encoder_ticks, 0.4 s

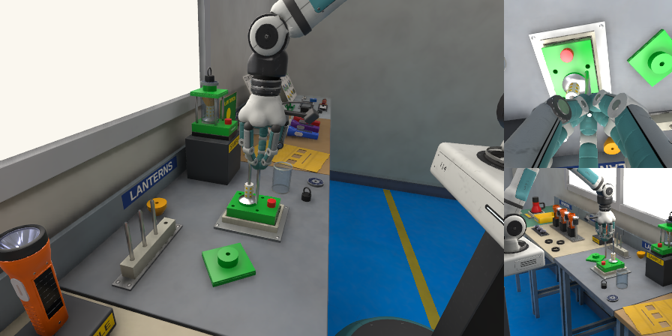R joints 1 20 109 0 50 -23, 556 -10 179, 0 0 -100, 93 37 0, 4, tips 0 -7 148, 9 -1 147, 6 9 148, -6 10 147, -9 -2 147. Torso joints 657. Camera 492 548 428, 13 -89 -43, -98 -17 5
2062,2280,3294,2047,2617,1784,4,0,-7,148,9,-1,147,6,9,148,-6,10,147,-9,-2,147,657

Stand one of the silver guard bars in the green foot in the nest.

2074,2303,3280,2075,2628,1755,0,0,2,142,-4,1,140,-3,-2,140,1,-1,140,-1,3,142,657
